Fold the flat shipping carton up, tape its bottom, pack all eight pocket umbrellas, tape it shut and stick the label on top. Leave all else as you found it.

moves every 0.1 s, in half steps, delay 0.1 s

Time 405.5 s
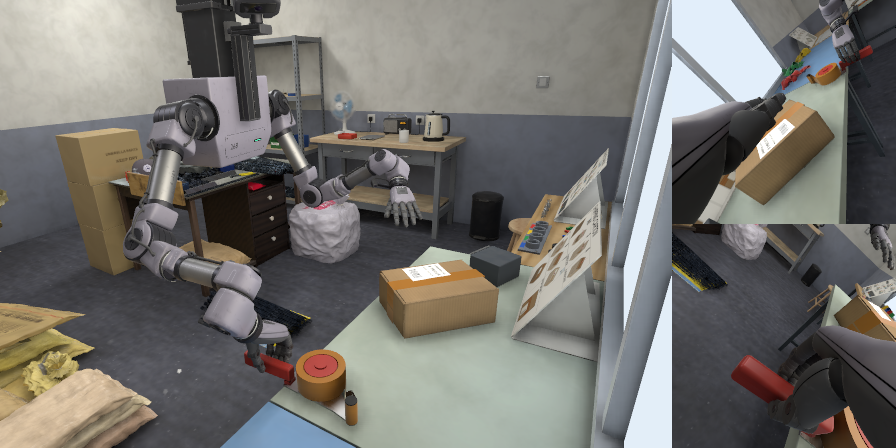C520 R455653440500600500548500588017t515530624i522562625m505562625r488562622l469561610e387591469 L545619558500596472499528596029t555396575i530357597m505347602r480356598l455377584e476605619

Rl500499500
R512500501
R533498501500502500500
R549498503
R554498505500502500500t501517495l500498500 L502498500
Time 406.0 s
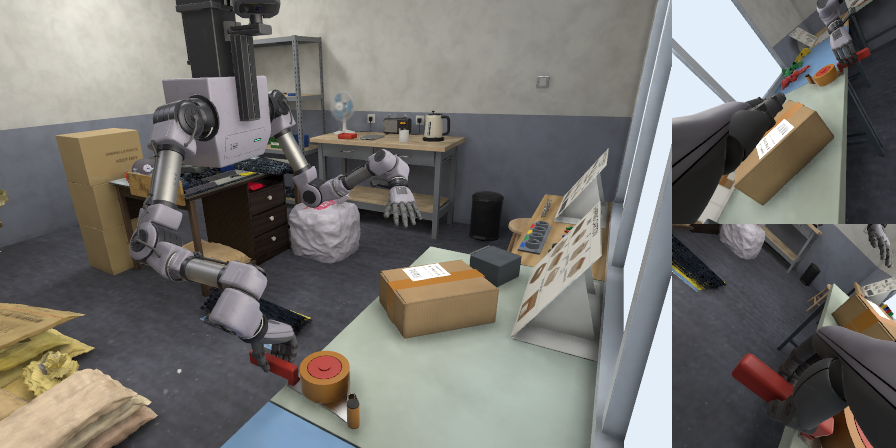C520 R459653440500600500548500588017t516530624i522563626m505562625r488562622l469561610e390592470 L545619558500596472499528596029t555396575i530357597m505347602r480356598l455377584e476605619

R554500507
R552500506500502502500
R552498504t500517495i499491497l500498499
R554498505498502500500
R542500504
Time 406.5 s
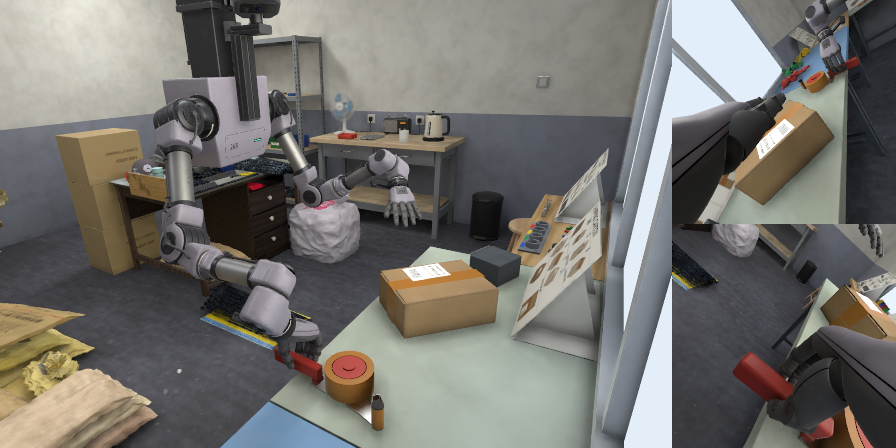C520 R473653441500600500550500587017t516530624i522563626m505562625r488561622l469559609e406594473 L545619558500596472499528596029t555396575i530357597m505347602r480356598l455377584e476605619

R520500503t499517495l500501500
R504498501500500500500
hold
hold
Rt500509498i500495499m500498499r500499500 L500500500
R500494498t501500500i500500501m500499500r500499500
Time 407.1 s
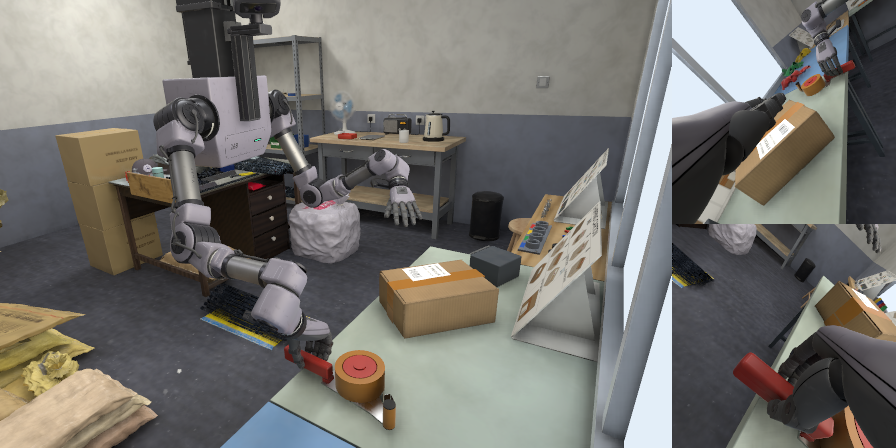C520 R477653441500600500550500586017t516530624i522563626m505562625r488561622l469559609e412594474 L545619558500596472499528596029t555396575i530357597m505347602r480356598l455377584e476605619

R500466498t500499500i500501500m500501500r500501500
R500434500l500501500
R496422501t500500499i500501499m500501499r500502500l500502500
R491422504i500502500m500502500r500502500
R474420514t499496500i500505500m500505500r499507500l498508500
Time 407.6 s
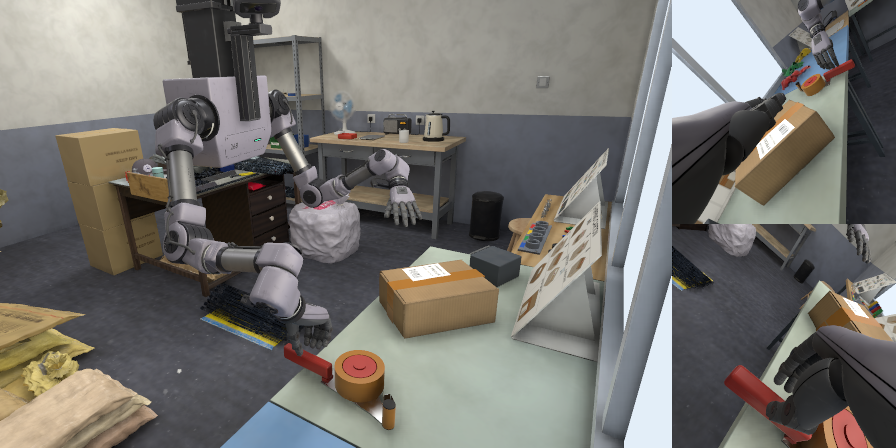C520 R477641441500600499550501586020t516529624i522564626m505563625r488562622l469560609e408592472 L545619558500596472499528596029t555396575i530357597m505347602r480356598l455377584e476605619

R457420527t499492501i501508500m500508501r499510500l498512500
R445420534t499490500i501510499m500511500r499510500l497513500
R445426534t500489500i501511500m500511500r499511500l498511500
R466454523t500489500i501511500m500511500r499511500l498511500
R489486510t500488500i501511500m500511500r499512500l498509501
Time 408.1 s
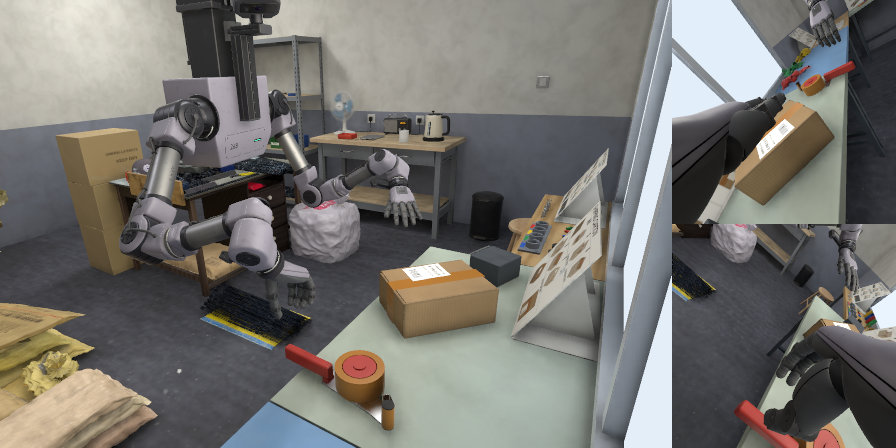C520 R467622447500600499550501587038t515520624i523574625m505573625r487573622l466574609e386584462 L545619558500596472499528596029t555396575i530357597m505347602r480356598l455377584e476605619

Rt500489500i501510500m500511500r499511500l498510500
R500500500
Rt500496500
Rl500501500
Rl500501500
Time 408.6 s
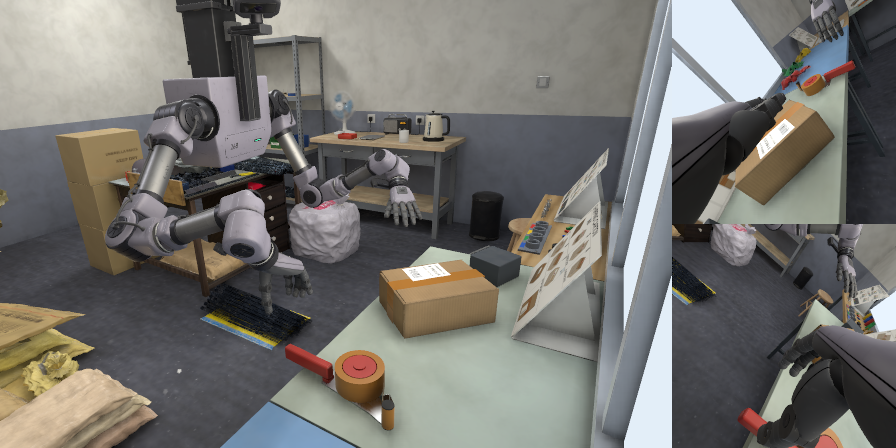C520 R464618450500600500550500586069t515505625i524589625m505589625r485589622l463589609e383582461 L545619558500596472499528596029t555396575i530357597m505347602r480356598l455377584e476605619

R502500500
hold
hold
hold
hold
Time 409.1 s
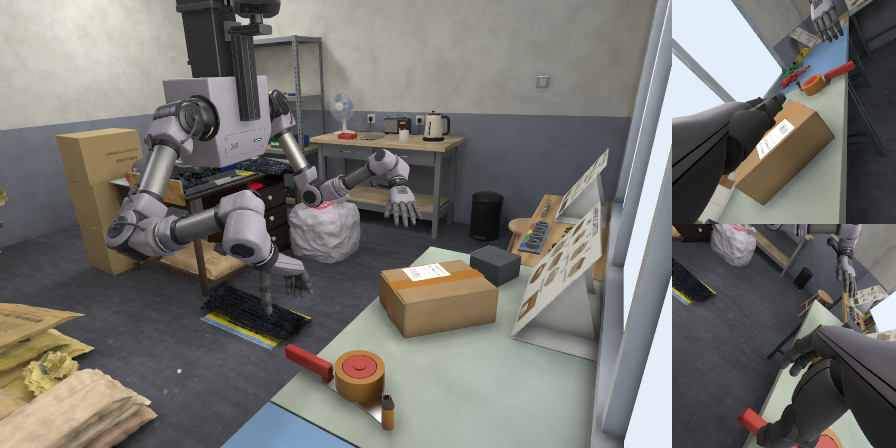C520 R465618450500600500550500586070t515504625i524589625m505589625r485589622l463589609e384582461 L545619558500596472499528596029t555396575i530357597m505347602r480356598l455377584e476605619

hold
hold
hold
hold
hold
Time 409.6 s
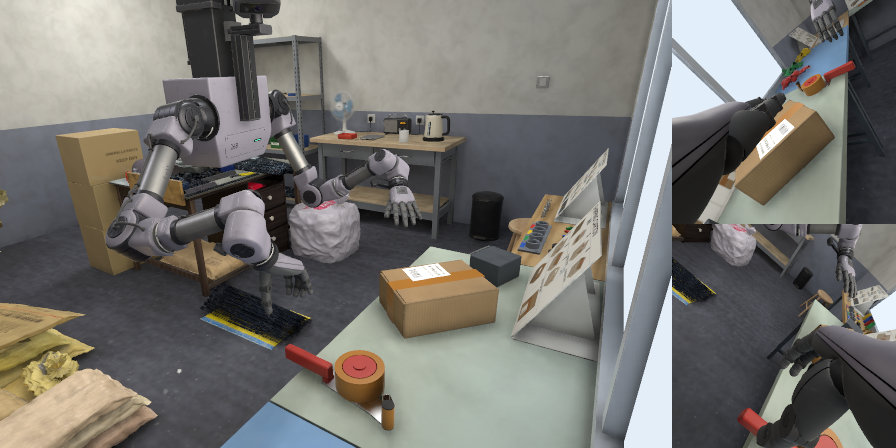C520 R465618450500600500550500586070t515504625i524589625m505589625r485589622l463589609e384582461 L545619558500596472499528596029t555396575i530357597m505347602r480356598l455377584e476605619

done
